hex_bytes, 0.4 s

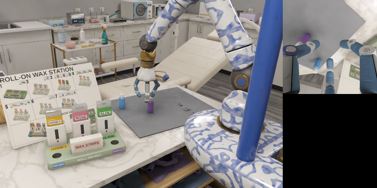R 28 473 1075, -1 100 9, -85 4 -53, 51, tips 0 -33 146, 29 17 147, -29 17 146. Base. Camera 622, 0 39 92, 100 -1 0

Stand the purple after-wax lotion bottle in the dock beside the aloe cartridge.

4E158A90687F8117A3A55800800800800800800800800800800800800
